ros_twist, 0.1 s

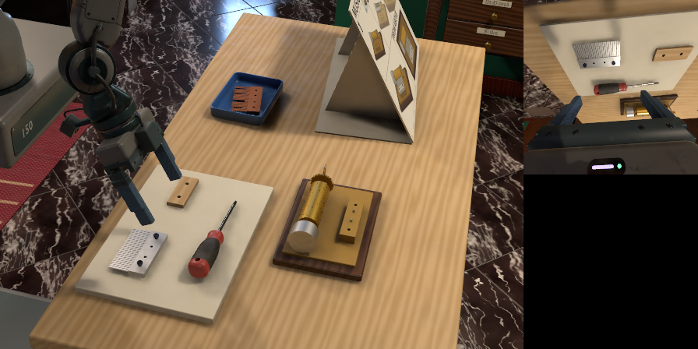R 429 -139 121, 46 0 -89, 0 100 -1, 108. Base. Camera 824 -1094 898, -20 79 -58, 96 27 4

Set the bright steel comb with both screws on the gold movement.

twist: {linear: {x: -0.036, y: -0.060, z: -0.145}, angular: {x: 0.04, y: 0.01, z: -0.03}}
gripper: {position: 0.108}
cmd_vel: {linear: {x: 0.000, y: 0.000}, angular: {z: 0.00}}
